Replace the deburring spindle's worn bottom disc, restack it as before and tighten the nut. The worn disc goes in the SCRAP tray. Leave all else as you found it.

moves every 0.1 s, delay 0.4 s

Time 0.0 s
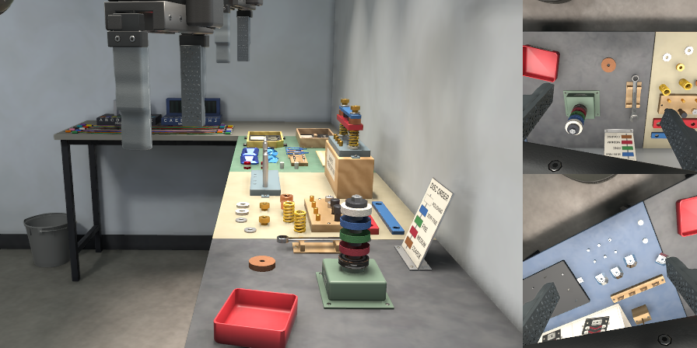C513 R481518361500600500523500597110e442412322 L490506473500600500523500597110e440419508

hold
B501500503
B503500512
L500500500 B506500524
L500500501 B509500537
L500501502 B512501548
R500500502 B515501558
L499500501 B517501566
L499500501 B519501572
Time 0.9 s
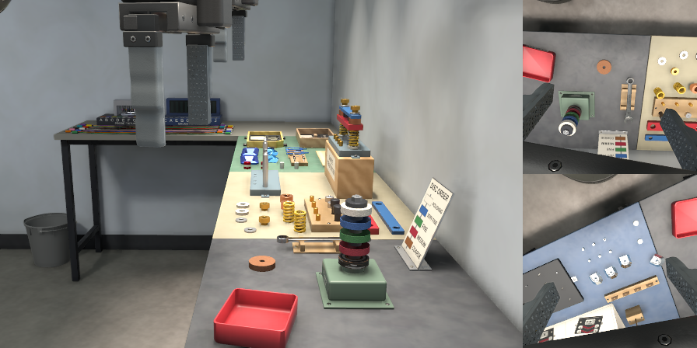C513 R484518367500600500517500599110e447412326 L486506479500600500517500599110e435419511

B520501578
B522502582
R500500501 B522502584
B522502583
B520502579
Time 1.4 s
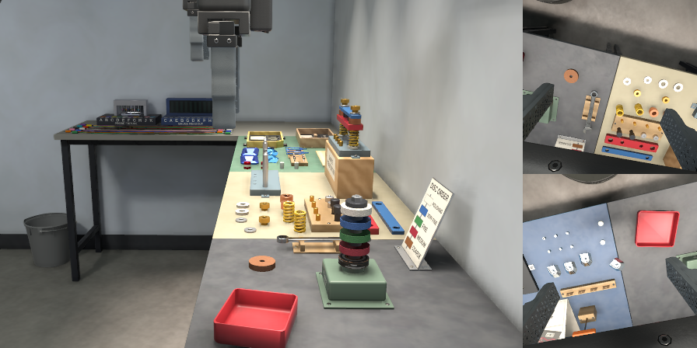C513 R493518394500600500493500600110e467412345 L468506503500600500493500600110e411419522

L499499499 B519501575
B517501568
B516501562
B514501554
R500500499 L501500500 B511501542
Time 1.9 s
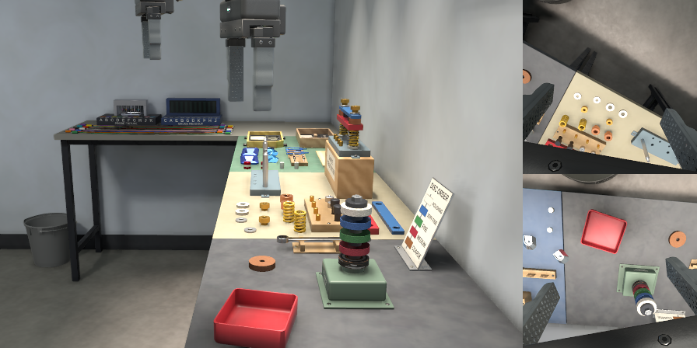C513 R496519428500600500465500594110e484412374 L441506526500600500465500594110e380419528

B508501530
R501499498 L501499498 B504500517
R501499497 L502498497
hold
hold
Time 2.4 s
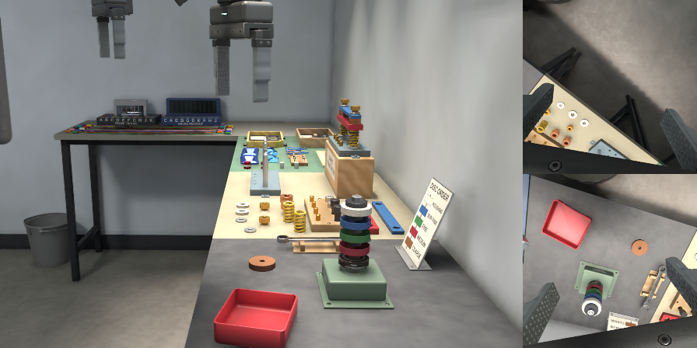C513 R492519449500600500449500586110e490412393 L421507536500600500449500586110e361419526

hold
hold
hold
L500500499500501500500
L499501499499502499500
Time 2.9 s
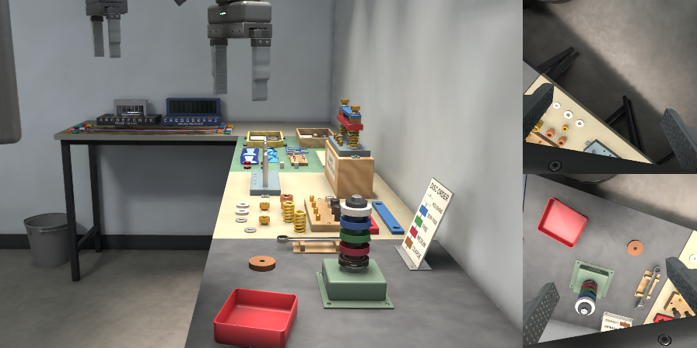C513 R492518449500600500448500586110e491412394 L420506535500600500448500586110e360419526

L498503499498504499500
L497505499497506498500
L496507499496508497500
L496508497495510496500
L496509496494512495500
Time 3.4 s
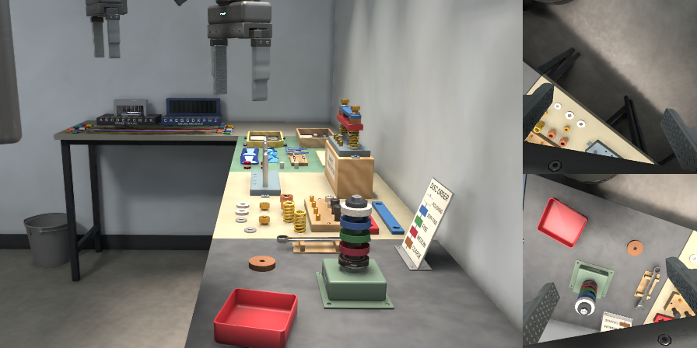C513 R492518449500600500448500586110e491412394 L420507535501600499451502587110e359420526

L496511496493514494500e486514505
L496513495493516493500e485516505
L496515494493518492500e483519506
L497516493493520490500e482525507
L498517493493522488500e481527507
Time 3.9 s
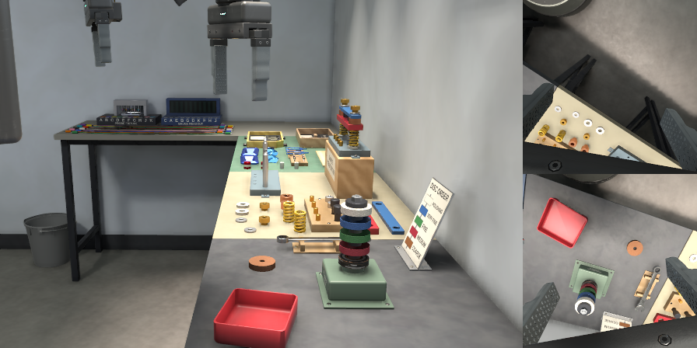C513 R492518449500600500448500586110e491412394 L418511534507599489468513594110e353426529

L500518491493523485500e481530507
L502519491495524483500
L504521491496525482500
L507522491498526480500
L510522491500526478500
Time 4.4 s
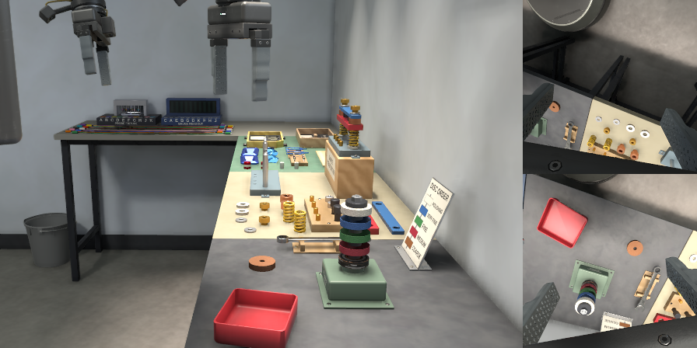C513 R492518449500600500448500586110e491412394 L417519531518594472506527596110e344439532

L514522492503527475500
L517523493506526474500
L520524494509526473500e492547504
L523524494511525472500e495551503
L527524494513525472500e501549502
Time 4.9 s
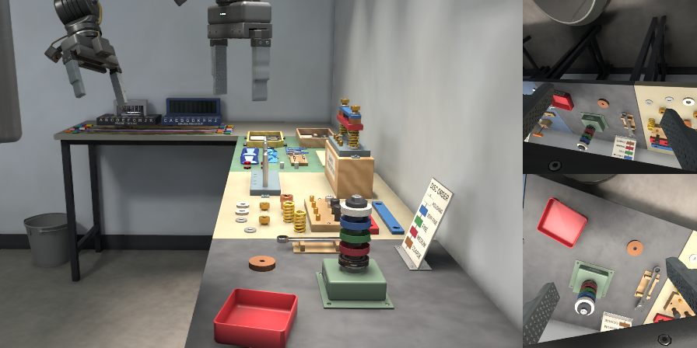C513 R492518449500600500448500586110e491412394 L421530526535584458556518581110e337457536

L531524493516525471500e505548501
L532524492518523472500e507545500
L534523491520523472500e511545499
L537521489521522473500e516544499
L539520486522522473500e519543498
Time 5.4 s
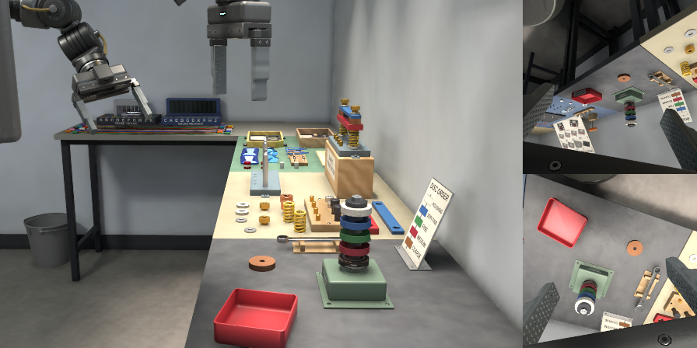C513 R492518449500600500448500586110e491412394 L432542523552571453583471548110e336481537

L541519483523521473500
L542516481524521474500
L542515478524520475500
L543512475524520476500
L542510474524518477500
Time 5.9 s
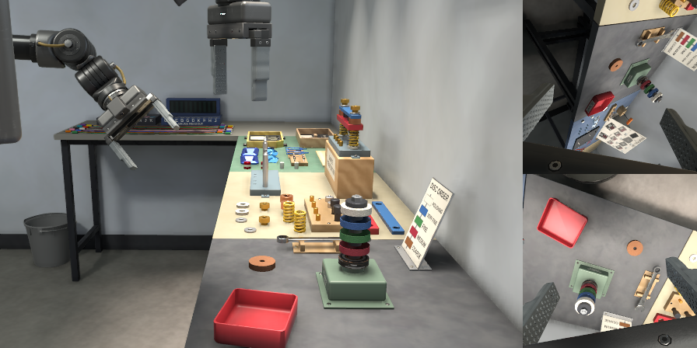C513 R492519449500600500448500586110e491412394 L451553517566559453566425498110e344504536

L542507473524518477500
L541506471524517478500
L540504470524517478500
L538502469523516480500
L536499469522515481500
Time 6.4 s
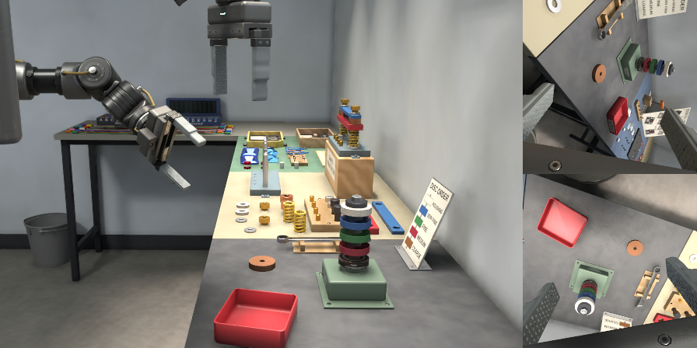C513 R492518449500600500448500586110e491412394 L472559505572550452523417449110e360522533

L534498469521514482500
L532497470521513482500
L529496471520512483500
L526495472518511485500
L523495474516510487500
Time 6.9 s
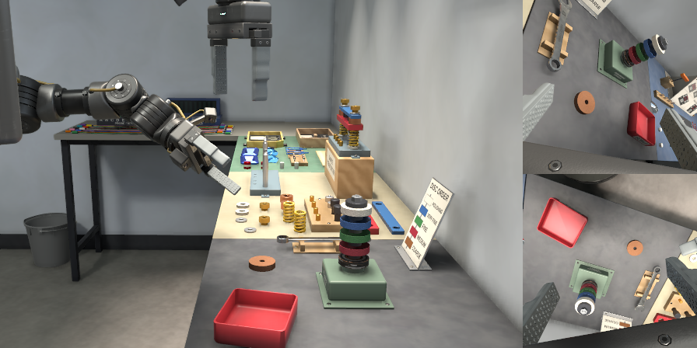C513 R492518449500600500448500586110e491412394 L491560490575543450480443421110e377532528

L521495476515509488500
L518496478513508489500
L515496481511507491500
L512496484509506492500
L509496487508504494500
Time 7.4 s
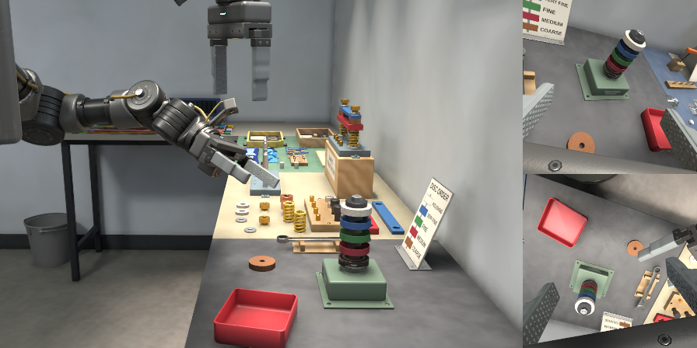C513 R492518449500600500448500586110e491412394 L504558476576539448453477415110e390536524

L507497489506503495500
L505498493504502497500
L503499497502502498500
L501499499
L500500500500500500500
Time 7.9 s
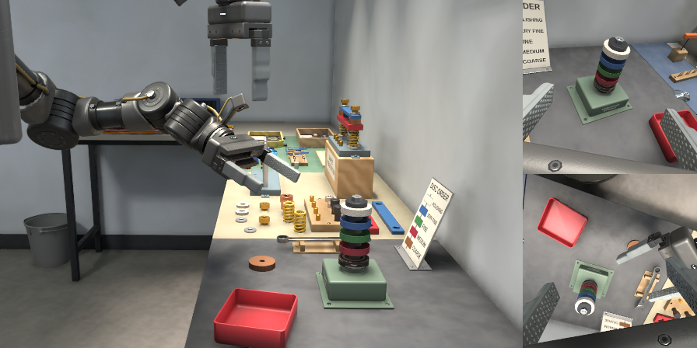C513 R492518449500600500448500586110e491412394 L510556468576538447444498417110e397537521

hold
hold
R504501500500507500480 L500499500500500500460
R508503500500515501500
R514505500499526502500e520513498 L500500500
R519506500499535502500e527518496
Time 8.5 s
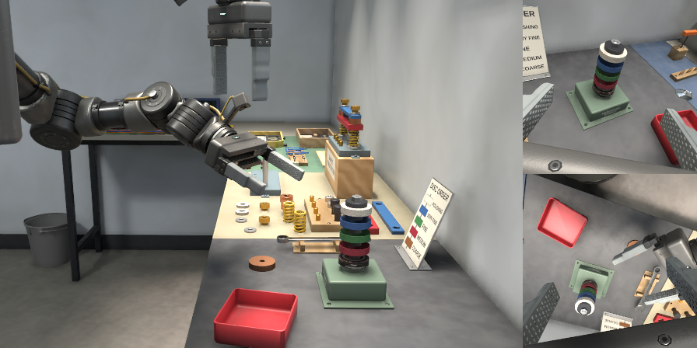C513 R492518449500600500448500586110e491412394 L510556467576537447442500418110e398537521

R524508501500544503500
R528510501500550503500
R529510501501554503500
R529510502501554503500
R530510502502554502500
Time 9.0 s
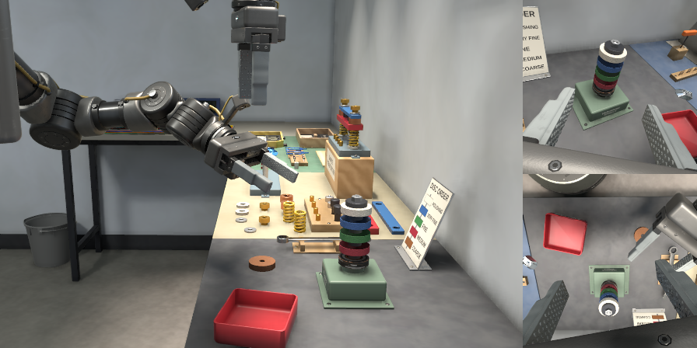C513 R500521450497600500494500600090e501418392 L510556467576537447442500418070e398537521

R530510502502554502500
R531510502503554502500
R530510502503554501500
R531510502503555500500
R531510502503555500500
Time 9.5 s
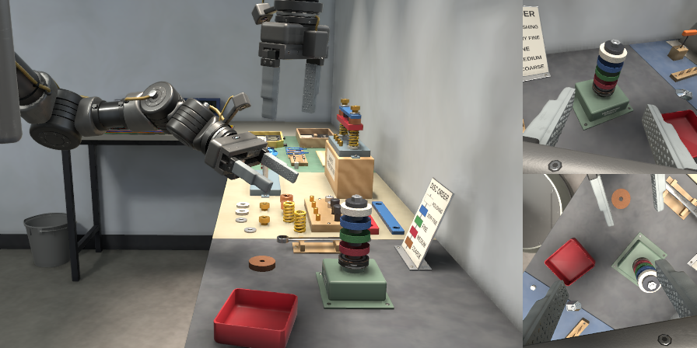C513 R514526450494600506577500564090e514430387 L510556467576537447442500418070e398537521

R532510502504555499500e510517497
R532510501504554499500e507515500
R533509501503554498500
R532509500503553498500
R528508500502548497500
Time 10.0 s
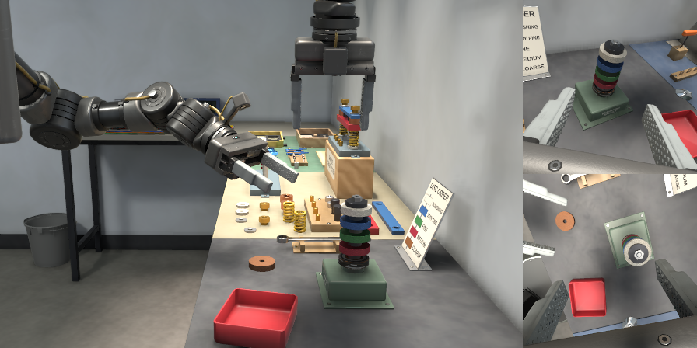C513 R530531451503599514597500476090e522440383 L510556467576537447442500418070e398537521

R523508499501541497500
R517506500501530498500
R512504499501520498500
R506501500500510499500
R502500499500504499500
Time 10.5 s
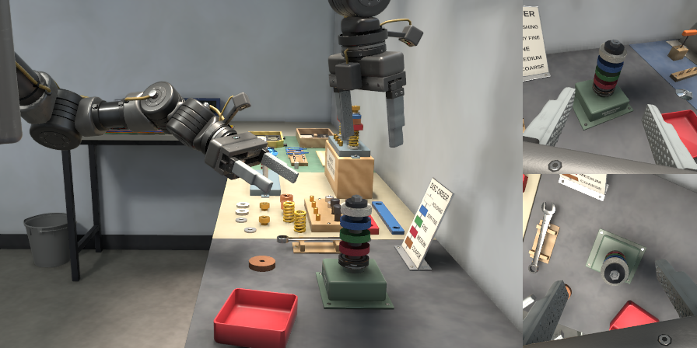C513 R545536451517598509546500411090e523448388 L510556467576537447442500418070e398537521

R500499500
R499500500500500500500
hold
hold
R499501499500506501460
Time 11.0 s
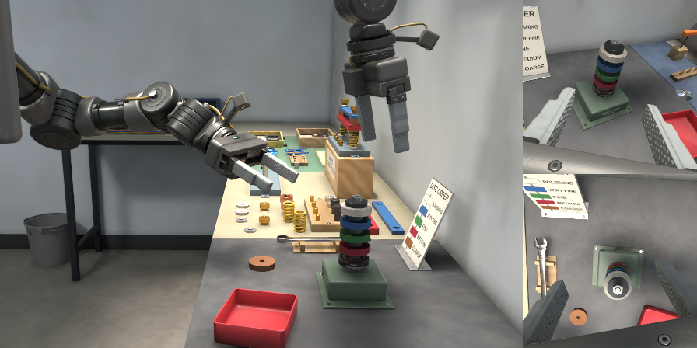C513 R548537451520598506528500404090e522450390 L510556467576537447442500418070e398537521

R498503498500515501460
R496505498500526502460
R495507497500534503500e492507515
R493508497500540504466e489504517
R493508496500544504500e489504516
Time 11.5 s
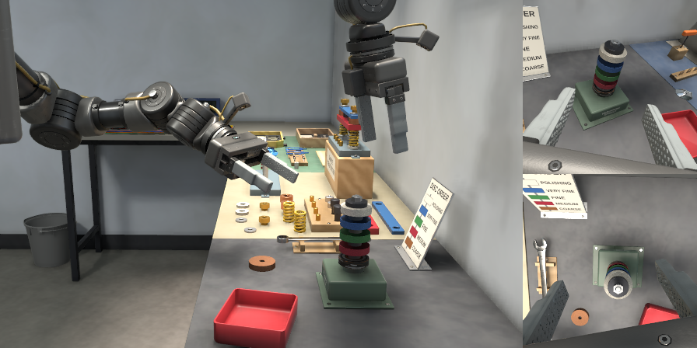C513 R548537451519598504519500402089e522451391 L510556467576537447442500418070e398537521

R492508497501546504500e491506514
R492509497502547503500e495508509
R493509497503547503500e499507504
R493509498503547502500e502509500
R493509498503546502500e505508496
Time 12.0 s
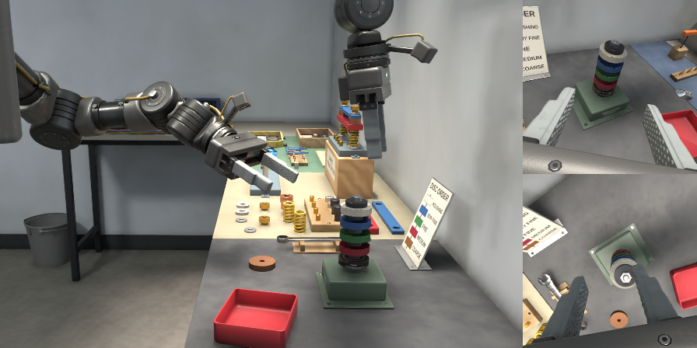C513 R544541449512599493453500412040e518454398 L510556467576537447442500418070e398537521

R492510499504546502500e507506493
R493509499504547501500e509504489
R493509498504547500500e511508488
R494508499504544500500e511506487
R495507500504538500500e510507488
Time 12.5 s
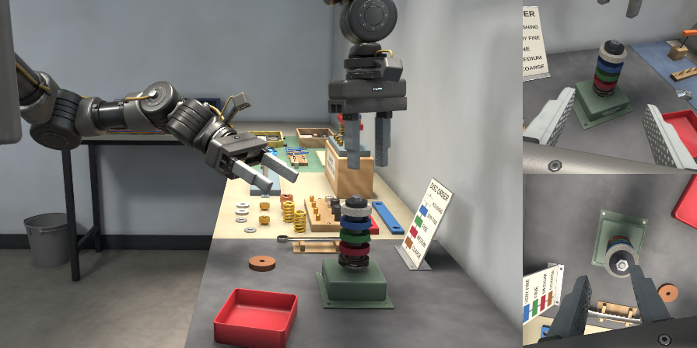C513 R541546449502600493404500473040e519458398 L510556467576537447442500418070e398537521

R496505500503529499500e507505491
R498504499502521499500
R499502500501511500500
hold
hold
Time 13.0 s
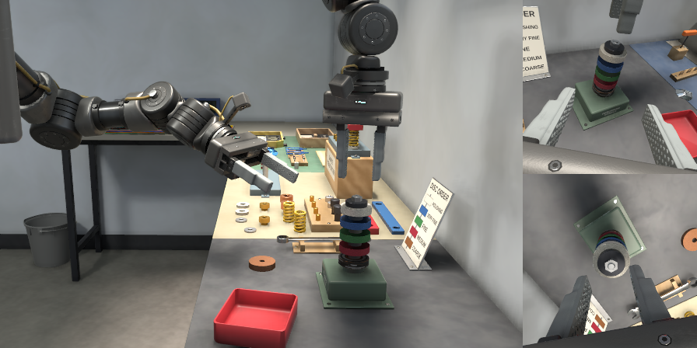C513 R538550448500600499409500541040e524461392 L510556467576537447442500418070e398537521

hold
R499508500500500499485
R499516499500501499500
R499520499
R500516499
R500509500
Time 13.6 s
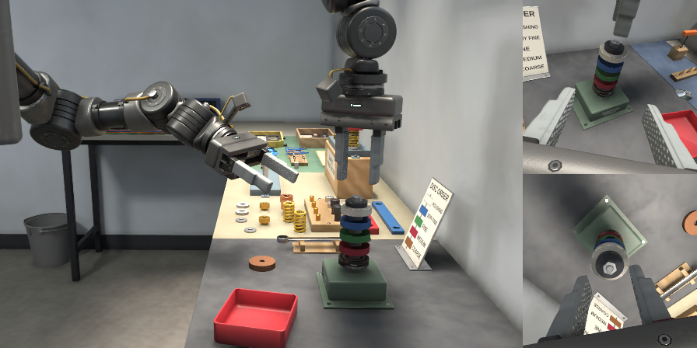C513 R538550448500600500413500550040e524463391 L510556467576537447442500418070e398537521

hold
hold
R500500500500500500475
hold
hold
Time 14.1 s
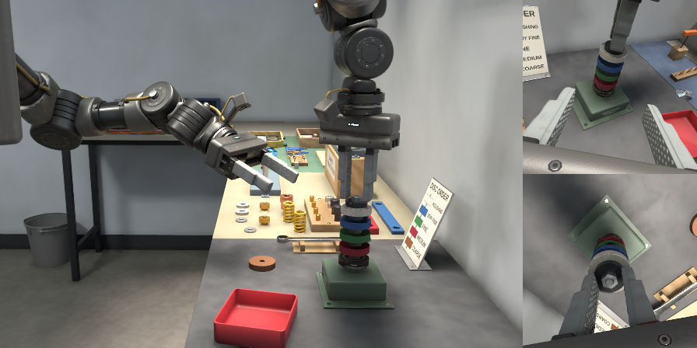C513 R538557448500600500414500551025e525467392 L510556467576537447442500418070e398537521

hold
hold
hold
R500500500500478500500
R500500500500459501500
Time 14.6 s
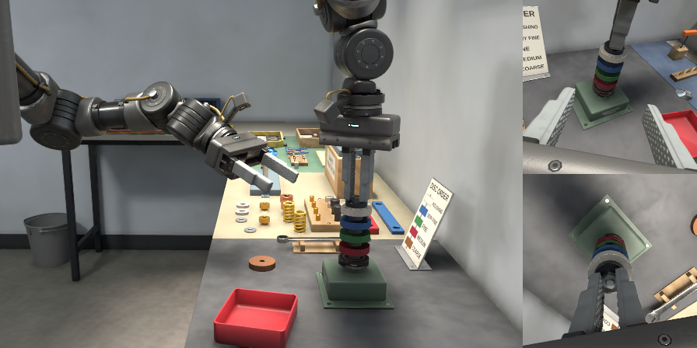C513 R538557448501600500414501551013e524467392 L510556467576537447442500418070e398537521

R499500500500465500500
R499500500500485500500
hold
hold
R499500500500476500500e497492503
R499500500500451500500
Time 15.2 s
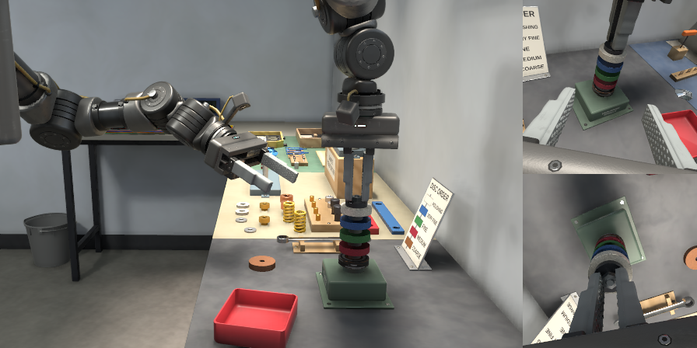C513 R538557448500600500401500513013e524465392 L510556467576537447442500418070e398537521

R499500500499437500500
R499500500499437500500
R499500500499436500500e498497502
R499500500499436500500
R499500500499436500500e500501500
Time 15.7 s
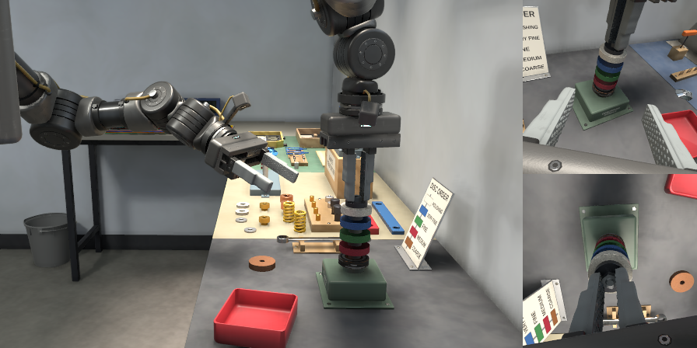C513 R538557448500600500408500462013e523461393 L510556467576537447442500418070e398537521

R499500500499437500500e500501500
R499500500499436500500e500501500
R499500500499436500500e499500501
R499500500499437500500e500501500
R499500499499437500500e500500500
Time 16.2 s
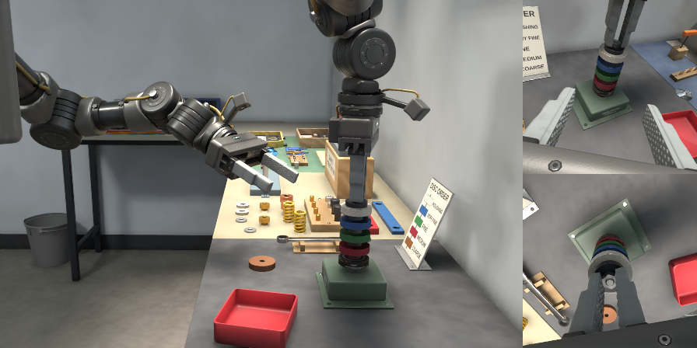C513 R538557448501600500492500400013e522460394 L510556467576537447442500418070e398537521

R499500499499437500500e498499503
R499500499499437500500e499499501
R499500499499436500500e500501500
R499500499499436500500e499501502
R499500499499436500500e499500501
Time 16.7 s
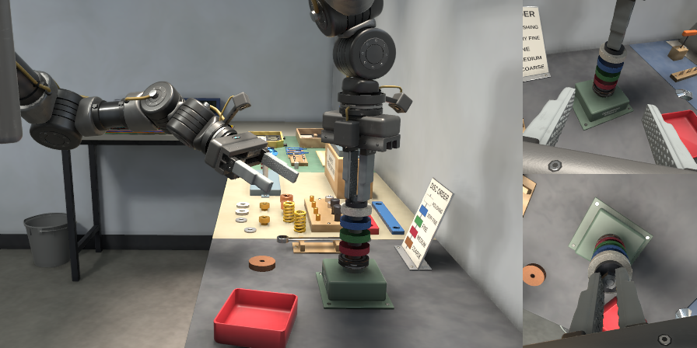C513 R538557448500600501585500447013e522459394 L510556467576537447442500418070e398537521

R499500499499437499500e499501502
R499500499499436499500e498498502
R499500499499437499500
R500500499499436499500
R500500499499441499500
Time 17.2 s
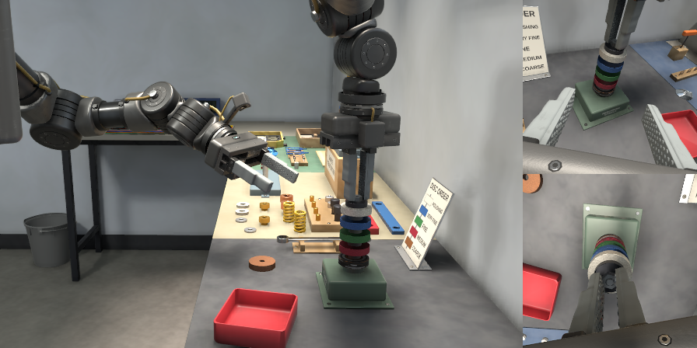C513 R538557448500600500586500551013e522460393 L510556467576537447442500418070e398537521

R500500499500461500500
R500500500500483500500
hold
hold
hold
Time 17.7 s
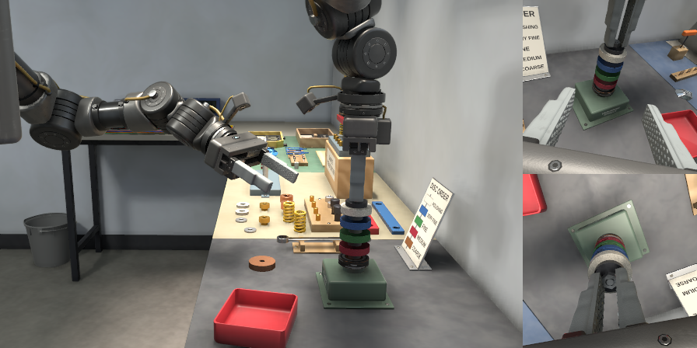C513 R538557448500600500506500600013e520455396 L510556467576537447442500418070e398537521

R500500500500501500510
hold
hold
hold
R500499499500513499500
R500499499500536500500
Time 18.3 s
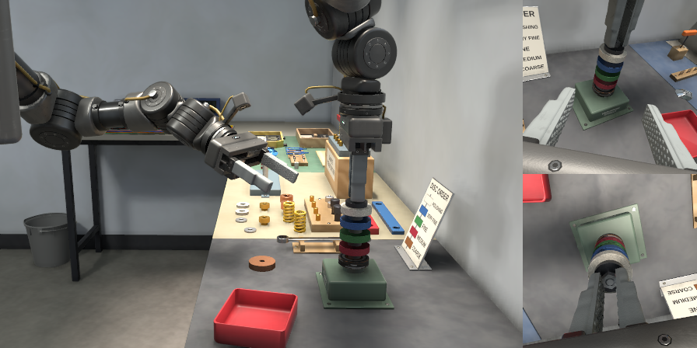C513 R538557448500600500503500600022e520455396 L510556467576537447442500418070e398537521

R500500500500555500500
R500500500500562500500
R500500500500563500500
R500500500500563500500
R500500500500564500500
